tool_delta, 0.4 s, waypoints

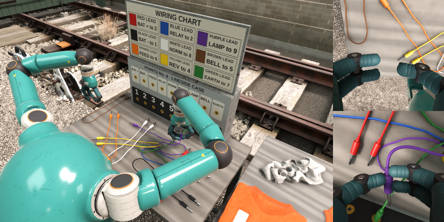R 76 775 782, 5 100 -2, -98 5 18, 5, tips 0 -12 131, 12 9 131, -12 12 130. L -358 674 945, 0 100 -1, 79 0 -62, 21, tips 0 20 129, 12 -19 131, -12 -19 131. Base. Camera 1705, 1 62 79, 100 -1 0

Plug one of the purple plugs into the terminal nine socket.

R501395530495500549495t500525478i500480485m500480487 L500500500500500500501t500500500i500500500m500500500 B500500500
